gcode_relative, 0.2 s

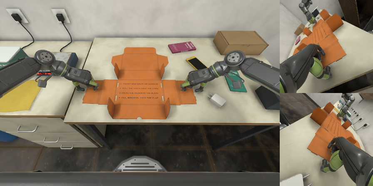R 463 -252 3, 0 9 -100, 0 100 9, 29, tips 16 17 107, 16 77 107, 6 44 74, -10 40 66, -22 39 60. L 470 256 1, 0 -11 -99, 0 99 -11, 28, tips 16 -17 107, 16 -77 107, 6 -44 74, -10 -40 66, -22 -39 60. Base. Head 0 55. Camera 95 0 517, 57 0 -82, 0 -100 0

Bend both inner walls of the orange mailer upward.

T1 G91 G1 X-0.3 Y-0.1 Z-4.3
T2 G91 G1 X-0.2 Y0.0 Z-4.2 A0.0 B0.0 C0.0 S28.5
